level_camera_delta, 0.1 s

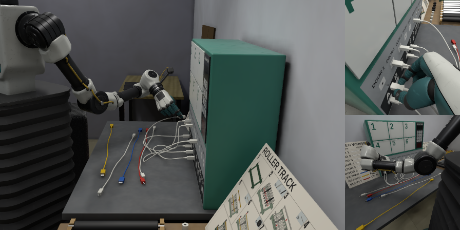R 45 425 1433, 65 76 3, 4 1 -100, 1, tips 16 36 124, 16 59 124, 6 45 63, -11 43 56, -22 42 51. Base. Camera 1386, 1 28 96, 100 -2 0

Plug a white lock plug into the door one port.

R505500500500501501499t501511497i502490496m500500501r500500500l501499500 B500500500
